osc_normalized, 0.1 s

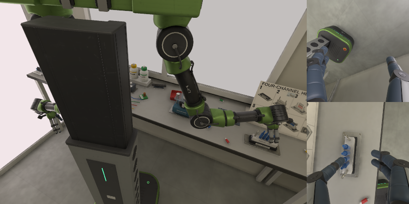R 218 -810 975, -2 -38 -92, -100 9 -1, 59, tips 0 -38 145, 12 38 146, -12 38 147. L 195 549 764, -4 -24 -97, 87 47 -15, 126, tips 0 75 145, 12 -74 147, -12 -74 147. Base. Camera -487 -251 1663, 77 13 -63, 19 -98 4

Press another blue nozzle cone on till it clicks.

[0.001, 0.003, -0.002, -0.005, -0.001, 0.000, 0.04, 0.000, 0.000, 0.000, 0.000, 0.000, 0.000, 0.000, 0.000, 0.000, -0.002, 0.004, -0.002, 0.000, 0.000, 0.000, -1.00, 0.000, 0.000, 0.000, 0.000, 0.000, 0.000, 0.000, 0.000, 0.000, 0.000, 0.000, 0.000]
